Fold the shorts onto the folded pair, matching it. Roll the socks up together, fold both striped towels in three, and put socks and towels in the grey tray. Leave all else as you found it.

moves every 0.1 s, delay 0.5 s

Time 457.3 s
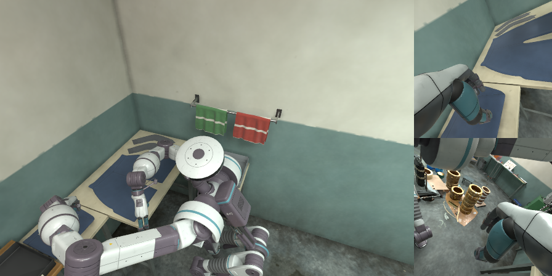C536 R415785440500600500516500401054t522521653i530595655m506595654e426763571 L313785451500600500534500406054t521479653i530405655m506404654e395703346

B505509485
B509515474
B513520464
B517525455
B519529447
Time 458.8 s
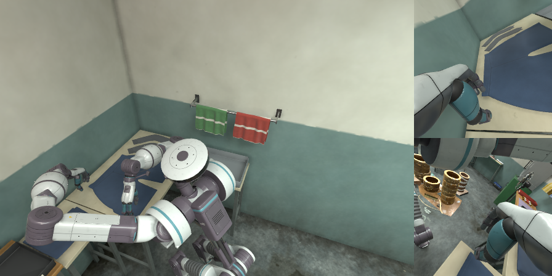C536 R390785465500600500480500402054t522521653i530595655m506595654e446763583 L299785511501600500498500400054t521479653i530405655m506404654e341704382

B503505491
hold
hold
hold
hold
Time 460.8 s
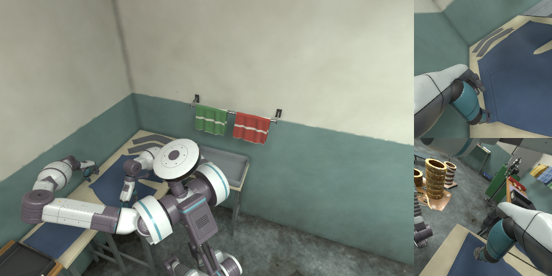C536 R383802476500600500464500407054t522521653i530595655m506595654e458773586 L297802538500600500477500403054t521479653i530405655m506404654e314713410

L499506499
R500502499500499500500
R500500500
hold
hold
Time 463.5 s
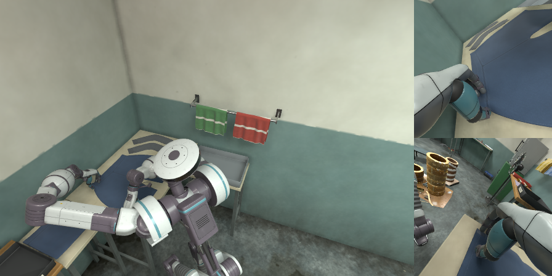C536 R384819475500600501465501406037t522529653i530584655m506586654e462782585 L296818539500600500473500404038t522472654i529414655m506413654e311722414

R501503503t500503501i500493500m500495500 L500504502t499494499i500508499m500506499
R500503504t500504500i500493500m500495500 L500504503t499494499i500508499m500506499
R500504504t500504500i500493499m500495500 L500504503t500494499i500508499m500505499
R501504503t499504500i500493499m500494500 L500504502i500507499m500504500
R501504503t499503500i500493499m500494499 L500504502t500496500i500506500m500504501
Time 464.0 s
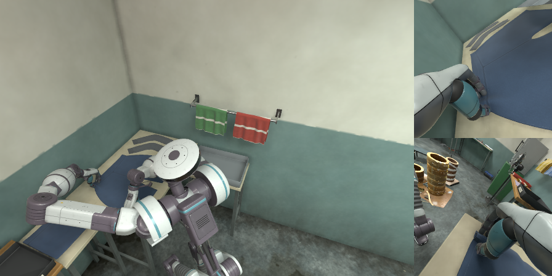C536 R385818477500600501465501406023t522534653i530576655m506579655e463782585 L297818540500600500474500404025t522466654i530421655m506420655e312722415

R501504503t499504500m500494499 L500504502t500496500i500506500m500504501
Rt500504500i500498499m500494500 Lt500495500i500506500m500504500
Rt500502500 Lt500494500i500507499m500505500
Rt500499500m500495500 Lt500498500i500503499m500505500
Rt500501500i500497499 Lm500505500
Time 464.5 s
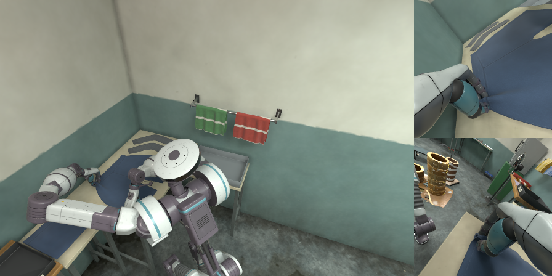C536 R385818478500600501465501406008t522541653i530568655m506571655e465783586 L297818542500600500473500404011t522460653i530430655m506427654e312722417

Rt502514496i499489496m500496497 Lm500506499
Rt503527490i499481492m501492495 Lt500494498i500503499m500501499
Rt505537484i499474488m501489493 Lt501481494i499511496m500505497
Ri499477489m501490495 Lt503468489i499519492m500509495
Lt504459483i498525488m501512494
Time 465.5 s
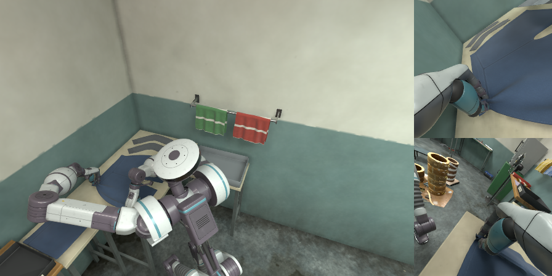C536 R386819479500600500465500406000t520545652i529564654m507563653e466783586 L298818542500600500473500404002t522458654i531436655m505435654e312722417

R500487500m500489494e500491502 L499494500e502493501
R501481501t505535485 L500490501i497525489e502492500
R502475503499500501500m500490495 L501485502499500501500t504461483
R502472504 L501485502i497525488
R502470507499500500500i497477489 L501483504t505460482i498526487m502512494
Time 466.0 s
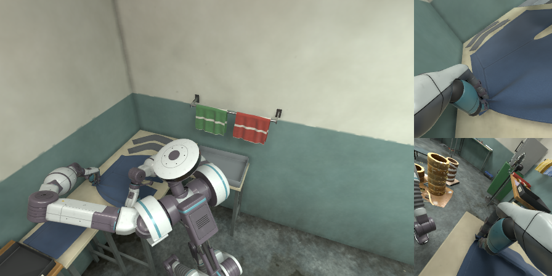C536 R386818479500600500465500406000t521545652i531563654m507563654e466782586 L297818542500600500473500404001t522457654i531436655m506435654e312721417

R503471509499500500500t505536484 L501484505498500500500
R504472510498500500500m501490495e507485506 L502485506i498526488
R504473511i498476489 L503485507499500501500
R504473513499500500500 L502486507499500501500
R505474514499500500500 L502486508
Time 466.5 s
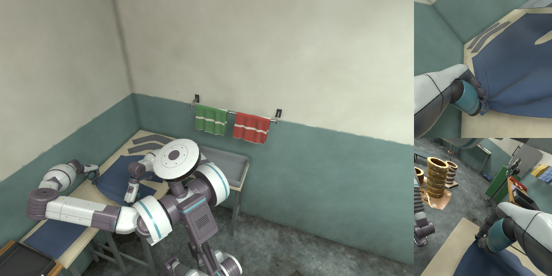C536 R386805480499600499465498406000t521545653i531563654m506561653e466777588 L298812543499600499473498404000t520457654i530437655m505438653e313717418

R506476516499500500500 L503487509499500500500t506459482
R507476517499500500500t505538484 L504487510498500501500
R507477519499500500500e516489507 L504487510
R507478520499500500500e517489506 L504488511e501502508
R508480521499500500500i498476488m500489494e517492506 L504489511499500500500e499503508
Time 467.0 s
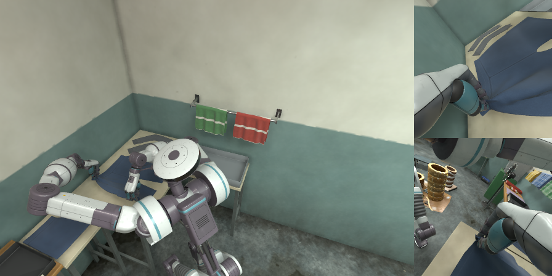C536 R389789487498600496465496406000t520544653i530562654m507561653e471768592 L299803547499600496474496404000t520457654i530437655m508438654e315712421

R508481521499500500500i498475488e517494505 L504491512
R508482523499500500500e517494505 L505490513499500501500
R509483524499500500500t505538483e517495505 L506491513498501501500e501500512
R509484524499500500500e518496504 L505491514e500506511
R509486524499500500500e519497504 L504492514499500500500e501503512
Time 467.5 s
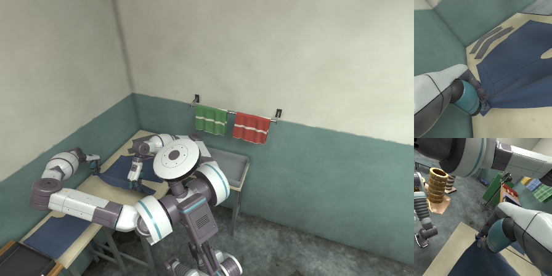C536 R393776498497600494465493407000t521545653i530563655m507561654e480763595 L301796552498600494474493404000t521457654i530437655m508438654e316710426

R509488526499500500500e519498504 L505493514e502498514
R509489526e519498503 L505494514499500501500e503500513
R509490523499500500500e516498502 L505495513e501504512
R507493519 L504497511e500505511
R505496515 L502498508e500504507
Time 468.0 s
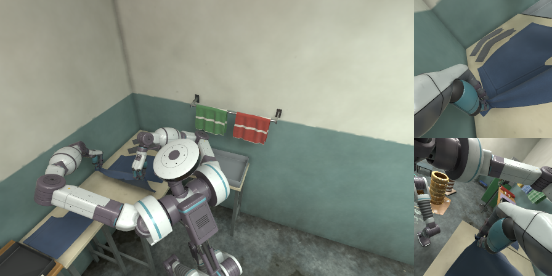C536 R397768509496600492465491407000t521544654i531562655m507561654e488761597 L304792559497600492473491404000t521457654i530437655m508438654e317710431

R504497510 L502498506500500500500e501501505
R502498505 Le501499505
hold
hold
hold
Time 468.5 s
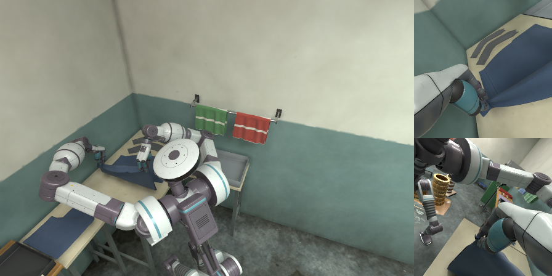C536 R402763522496599490465489407000t521544654i531562655m507561654e499761599 L306789566496599490473490404000t521457654i530437655m508438654e318711439

hold
hold
hold
hold
hold
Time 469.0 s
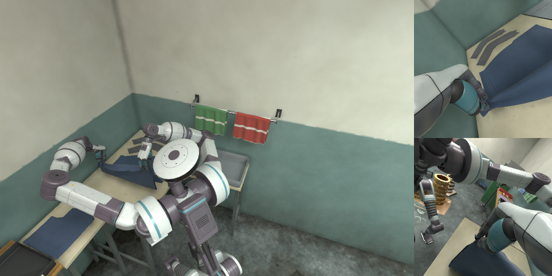C536 R402762524496599490465489407000t521544654i531562655m507561654e499760599 L307789567496599490473489404000t521457654i530437655m508438654e318711440

hold
hold
hold
R500500499 L499500499 B500500499
R500500498500499500500 L498500496500499500500 B501501497
R499500497 L497500494 B501502495
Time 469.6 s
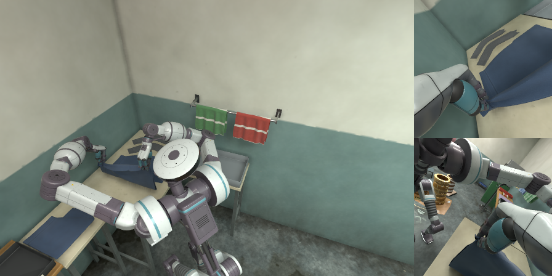C536 R402762524496599490465489407000t521544654i531562655m507561654e499760599 L306789567496599490473489404000t521457654i530437655m508438654e318711440

R498499497500499500500 L496500492500499500500 B502503493
R498499496500498500500 L495500489500498500500 B502504491
R498500494500497500500 L494499486500497500500 B503504489
R497500493500497500500 L493499484 B503505487
R497500493500497500500 L493500483500498500500 B503506485
R497500492500497500500 L491501481499496500500 B504507483
R497500490500497500500 L491500478499496500500 B504507482
R496500490500496500500 L490499477500496500500 B505508481
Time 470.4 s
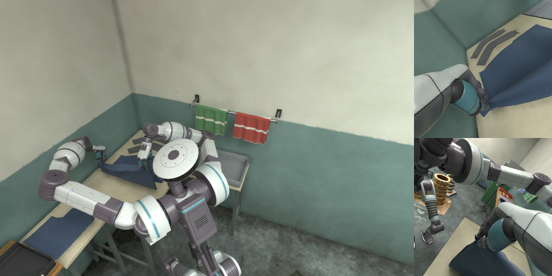C536 R402762524496599490465489407000t521544654i531562655m507561654e499761598 L306789567497599490474489404000t521457654i530437655m508438654e315710439

R496499489500496500500 L490500476500496500500 B505508480
R495499489500496500500 L488499475500496500500 B505508478
R496500489500496500500 L489500474500496500500 B505509477
R496500489499495500500 L489499473500496500500 B506509477
R495500488499495500500e487498499 L488500472499495500500 B506509477
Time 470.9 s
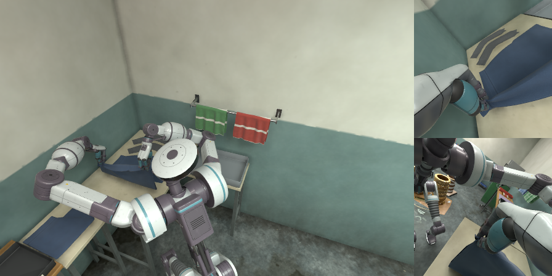C536 R402762523496599490465489407000t521544654i531562655m507561654e500761596 L306789566496599489474489404000t521457654i530437655m508438654e311709439

R495500488500495500500 L488500473499495500500 B506510476
R496499488500495500500 L489500473500496500500 B505510476
R496500488500496500500 L488500472500496500500 B505509477
R496500488500496500500 L488500473500495500500 B505509477
R496500489500496500500 L490499475500495500500 B506509478
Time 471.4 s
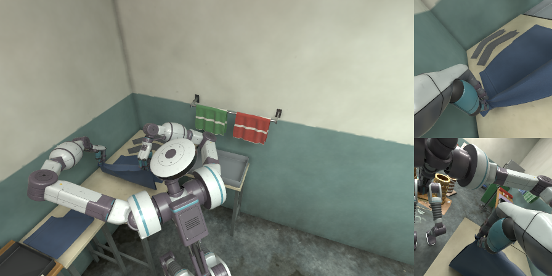C536 R402762524496599489465489407000t521544654i531562655m507561654e502761593 L307788566496599490473489404000t521457654i530437655m508438654e303709438

R496500490500496500500 L490500476499496500500 B505508479
R496500491500496500500 L490500476499497500500 B505508480
R497499491500496500500 L491500477500497500500 B505508480
R497499490500496500500 L491499480500496500500 B504507482
R497500492500497500500 L491501482499497500500 B504506484
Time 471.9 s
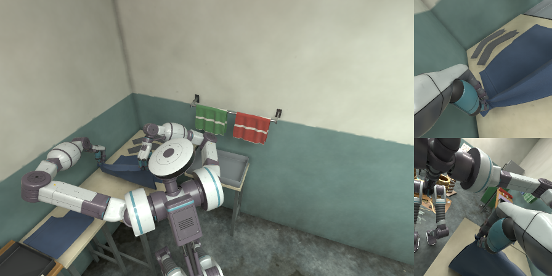C536 R403762523496599490465489407000t521544654i531562655m507561654e503761590 L307788567496599490474490404000t521457654i530437655m508438654e295711437

R497500493500497500500 L493500484499497500500 B503506486
R498500494500497500500 L494499486 B503505487
R498500494 L495499488500498500500 B503504489
R499499496500499500500 L496500490 B502503492
R499499497500499500500 L497500493500499501500 B501503494
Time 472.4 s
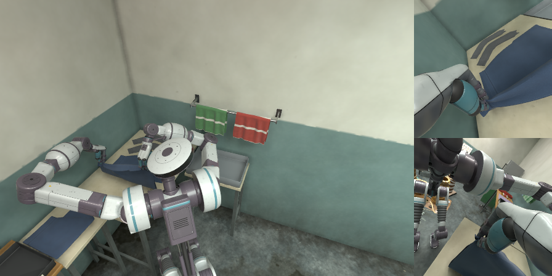C536 R403762523496599490465489407000t521544654i531562655m507561654e504761588 L307789567497599490474489404000t521457654i530437655m508438654e289714437

R499499498500499500500 L498500495 B501502496
R500500498
hold
hold
R500499500 L500499500
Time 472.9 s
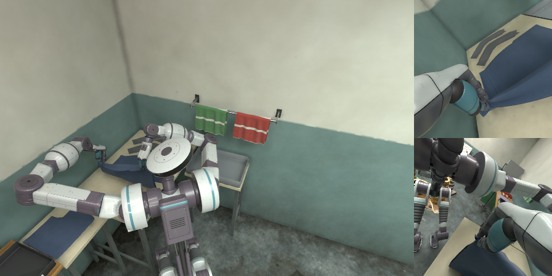C536 R403762524496599490465489407000t521544654i531562655m507561654e504761587 L307789567497599490473489404000t521457654i530437655m508438654e287717437

hold
hold
hold
L500500500
hold
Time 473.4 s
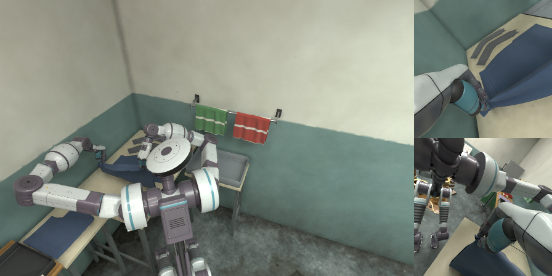C536 R403762524496599490465489407000t521544654i531562655m507561654e504761587 L307789567496599490473489404000t521457654i530437655m508438654e286718437

hold
hold
hold
hold
hold
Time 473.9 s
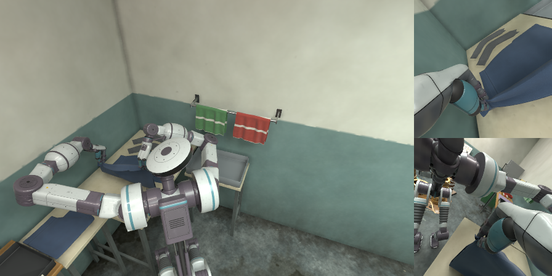C536 R403762524496599490465489407000t521544654i531562655m507561654e504761587 L307789567496599490473489404000t521457654i530437655m508438654e286718437

hold
hold
hold
hold
hold
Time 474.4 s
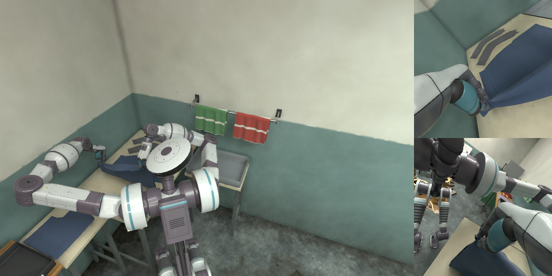C536 R402762524496599490465489407000t521544654i531562655m507561654e504761587 L307789567496599490473489404000t521457654i530437655m508438654e286718437

hold
R501498504 L500499502
R503497510499500500500 L501498504499500500500
R506496516498500501500 L502497508498500501500
R508495522497500501500 L503496511497500501500
R509496528496500501500 L505497514497500501500
R510497531496500501500e518506499 L505498516496500502500
R512499532497500501500 L506499517496500502500
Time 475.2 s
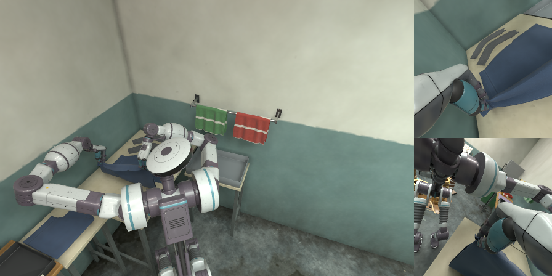C536 R403762524496599490465489407000t521544654i531562655m507561654e504761587 L307788567496599490473489404000t521457654i530437655m508438654e286717437

R513500532497500501500 L507500518496500502500
R512502532496500502500 L507501518496500502500
R511504532496500501500 L506502518496500501500
R511506532496500501500e512506497 L506503518496500501500
R511507532497500501500e513505497 L506504517497500502500
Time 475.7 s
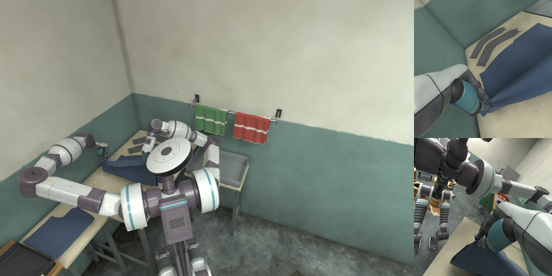C536 R407760538494598483465482408000t521545654i531562655m507561654e513765586 L309787574494598483474482405000t521457654i530437655m508438654e289710450

R512509531497500501500e511507497 L506504517497500502500
R511511530497500501500e509509497 L506505517496500502500
R511513530496500501500e508509497 L506507516496500502500
R511515530496500501500e507509497 L506508516496500502500
R510517528497500501500e506510497 L505509516496500502500
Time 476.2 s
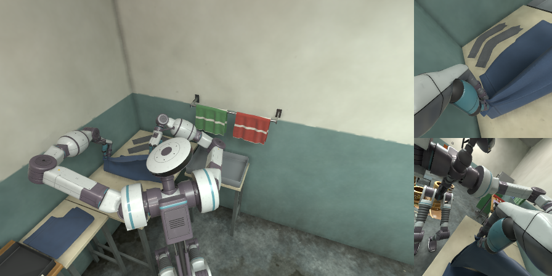C536 R413761554491597476466474410000t521545654i531562655m507561654e519770584 L312787583492597476474475407000t521457654i530437655m508438654e294705462

R510518527497500501500e505510497 L505509515496500502500
R510520526496500501500e504510497 L505510514496500502500
R509521525496500501500e503511496 L505511514497500502500
R509523524497500502500e502512496 L505512513496501501500
R508525522497500502500e502511497 L504512513496501501500e507511521
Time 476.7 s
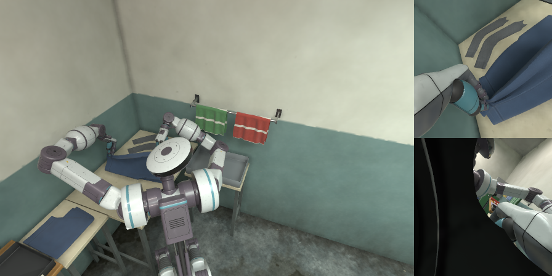C536 R419768570488594469467466412000t521545654i531562655m507561654e524775583 L315791591489594469475467409000t521457654i529437655m508438654e299702477

R508526521496500501500e501511497 L504514512496500502500e503518519
R507527519496500501500e499511497 L503515511496500502500e502520518
R506529517496500501500e499512496 L503515509496500502500e503519517
R506529515497500501500e498512496 L503516508496500502500e505515517
R505527512497500501500e498512496 L503514507496500502500e506512515
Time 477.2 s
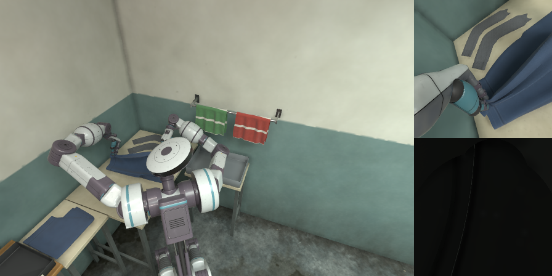C536 R425780585485591461468458415000t521545654i531562655m507561654e526782580 L318797600486591461476459412000t521457654i529437655m508438654e306704492

R503522509497500501500e498509497 L502511505497500502500e504511512
R502518506 L501510503498500501500e502510508
R501511503499500500500 L500507502e500508504
R501505501 L500503501499501501500e500505501
hold
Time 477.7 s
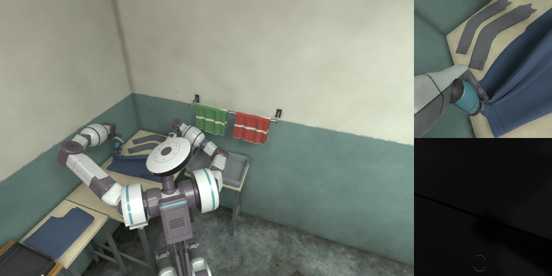C536 R428796595482587454470450419000t521545654i531562655m507561654e525789578 L320805605483587454478451416000t521457654i529437655m508438653e308714502

R500500500 L500500500500500500500
R500500500
hold
hold
hold
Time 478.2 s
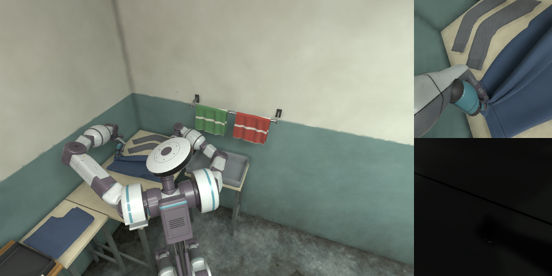C536 R429802597482585451470447420000t521545654i531562655m507561654e525792577 L320808606482585451478448417000t521457654i529437655m508439653e309717504

hold
R499496498501500500500 L499497498
R498491495502500500500 L499495496501500500500
R497485490503500499500 L498493494503500499500
R497481487504500498500 L497491492504500498500
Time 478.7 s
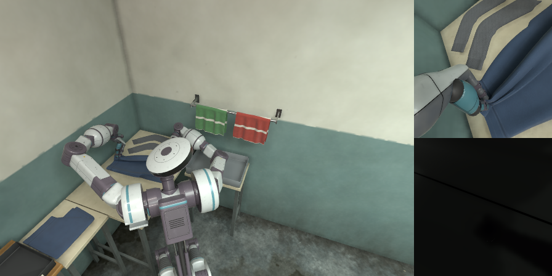C536 R429803597482585451470448420000t521545654i531562655m507561654e525792577 L321809606482585451478448417000t521457654i529437655m508439653e309717504

R495477484505500498500 L496488490505500498500
R493475481506500498500e503486504 L496487489505501498500
R493474479506500498500e504485504 L495486488505500498500
R493474478506500498500e503485504 L495486488505500498500
R493476477506500498500 L495488487505500498500
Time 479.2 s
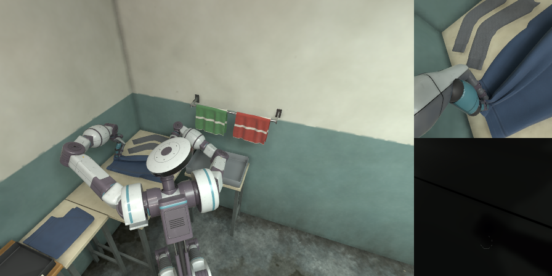C536 R428798594483587454470451418000t521545654i531562655m507561654e526789578 L320806604483587453478451416000t521457654i529437655m508439653e306716499

R492476476506501498500 L495489487506500498500
R491477475505500498500 L495490486505500498500
R490478475505500498500 L495490485505500497500
R490480474505500498500 L495490486505500497500
R491481473504500498500e495486504 L494492485505500498500
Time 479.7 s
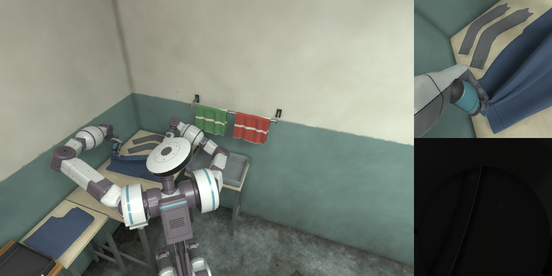C536 R425785584487593465468463413000t521545654i531562655m507561654e527782580 L318800598485591462476460412000t521457654i529437655m508439653e299714487

R491482472504500499500e494485504 L494491485505500498500
R490483472504500499500 L495492485504500498500
R489484472504500498500 L495493485504500498500
R490485472504500498500 L495494486504500498500
R491488475504500499500 L494495487504500498500
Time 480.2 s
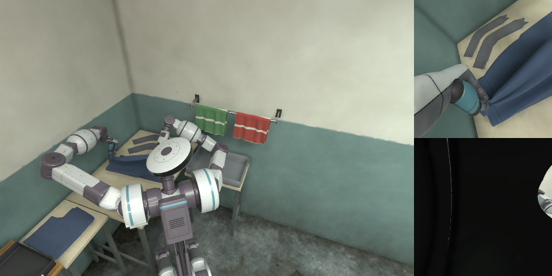C536 R420774572491596475466473410000t521545654i531562655m507561654e525776582 L316795592489595471475469408000t521457654i529437655m508439653e294714475

R492491478503500499500 L496495489504500499500
R494493484502500500500 L497497492
R497495489501500500500e497494501 L498499495501500499500
R499498495e500495501 L499500497
hold
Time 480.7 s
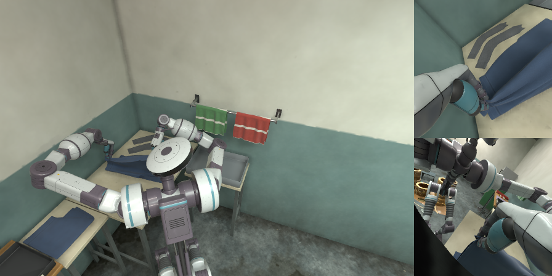C536 R414765557494598483465482408000t521545654i531562655m507561654e519769584 L313791584492598479474478406000t521457654i529437655m508439653e289717461

L500500500
R500499500
hold
hold
hold
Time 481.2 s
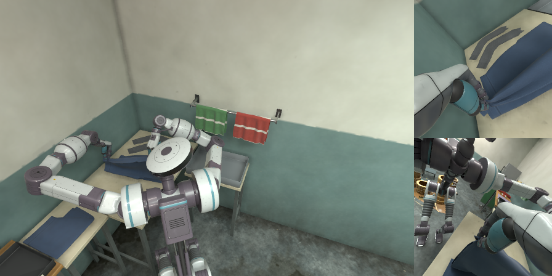C536 R412762549495599487465486407000t521545654i531562655m507561654e516765586 L311789580494598484474483405000t521457654i529437655m508439653e287719454

hold
hold
hold
hold
hold
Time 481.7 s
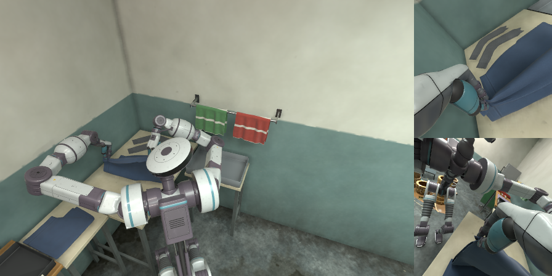C536 R412762549495599487465486407000t521545654i531562655m507561654e516765586 L312789580494598483474482405000t521457654i529437655m508439653e287719454

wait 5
R502501504 L501501502
R504502508 L502502505499500501500
R506503512499500501500 L503504509498500501500
R508505516498500501500 L504505512497500501500
R509509520498501501500 L505507513495501502500
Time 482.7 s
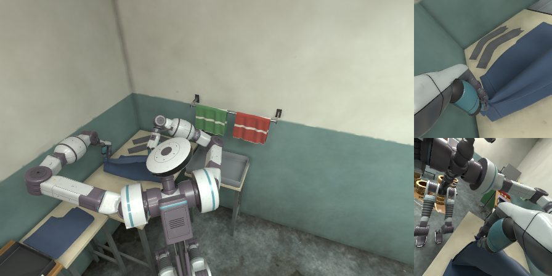C536 R412762549495599487465486407000t521545654i531562655m507561654e516765586 L312789580494598483474482405000t521457654i529437655m508439653e287719455

R509512522498501501500 L505507514495501502500
R509515522498500500500 L505508513496500502500
R508516521498500500500 L504508511496500502500
R507518519e509507497 L503508510496500502500
R507519518499500501500e509507497 L503507510496500502500
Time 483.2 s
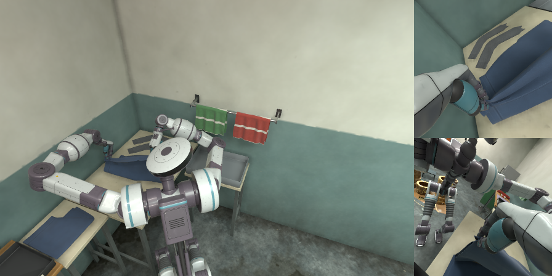C536 R415765556494599484465483408000t521545654i531562655m507561654e520768585 L313792585492597478474477406000t521457654i529437655m508439653e289717463

R507520517e508510496 L504507510496500502500
R507521518498500500500e507511496 L503507509496500502500e507501519
R506521518e506510496 L503507508496500502500
R506522517499500501500e506510496 L502508508496500502500
R506520517499500501500 L503508509496500502500
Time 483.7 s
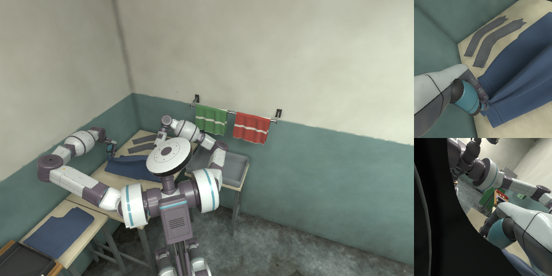C536 R419773566493598481465480408000t521545654i531562655m507561654e524773583 L315795590489595471475469408000t521457654i529437655m508439653e293715472

R507519518499500500500 L504508509496500502500
R507519519499500500500 L504508509496500502500
R507519519499500501500 L503509509496500501500
R507519519 L503509509496500501500
R506519519499500500500 L503508509497500502500
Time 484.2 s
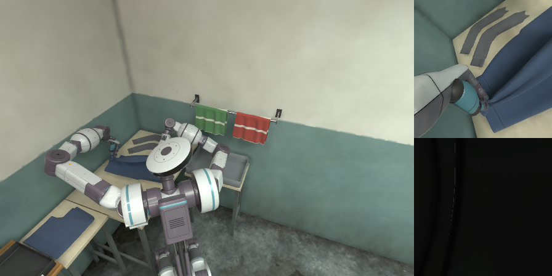C536 R423786577491597477466476409000t521545654i531562655m507561654e528780580 L317800595486592463476460411000t521457654i529437655m508439653e298714485

R507518519499500500500e501503499 L503509509497500502500
R507519519499500500500e502503499 L503510508496500502500
R506520518e501504499 L503510508496501502500
R506521517499500500500e499506498 L503511508496501501500
R506521517e499506498 L502512509497500501500
